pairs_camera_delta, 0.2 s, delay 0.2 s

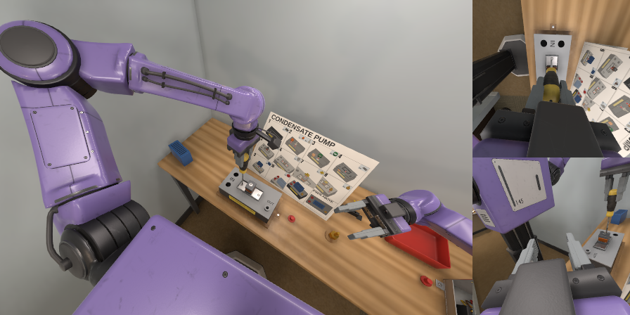R 290 168 410, -98 17 -6, -17 -79 59, 56. L 24 6 528, 0 60 80, 68 -58 44, 28. Base. Camera 689, 0 -60 -80

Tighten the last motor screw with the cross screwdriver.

R: position x=+0 y=+0 z=+0 | L: position x=-1 y=+2 z=+2 rotation rx=+0.5 ry=+0.0 rz=+0.1 grip=-28 | base forward=+0 left=+0 turn_left=+0.0
